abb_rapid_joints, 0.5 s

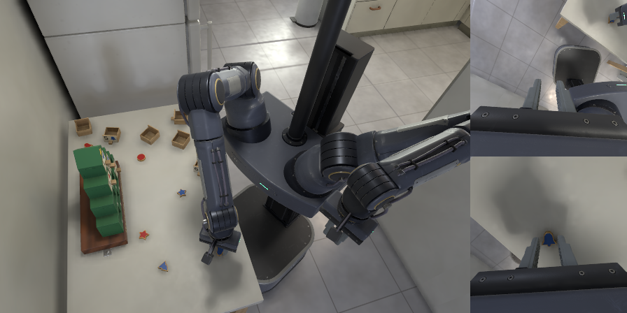R joints -35 69 4 90 -33 38 34, 402 101 45, 0 0 -100, 51 -86 0, 30. L joints -46 -31 -42 130 -41 81 19, 236 324 294, 0 0 -100, 0 -100 0, 25. Torso joints 587. Base. Camera 661 361 1012, -45 -41 -80, -73 68 7
T_ROB_R: MoveAbsJ [-34.5,68.8,3.8,89.9,-32.6,38.3,34.4], vmax, fine, tool0;
T_ROB_R: g_MoveTo 29.8;
T_ROB_L: MoveAbsJ [-46.5,-30.8,-42.1,129.6,-40.6,80.6,18.5], vmax, fine, tool0;
T_ROB_L: g_MoveTo 24.8;
Set_torso [586.9];
Set_base [0.0,0.0,0.0];

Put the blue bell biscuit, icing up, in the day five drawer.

T_ROB_R: MoveAbsJ [-34.1,72.8,2.5,88.7,-33.4,35.0,34.8], vmax, fine, tool0;
T_ROB_R: g_MoveTo 23.8;
Set_base [0.1,-0.1,0.0];
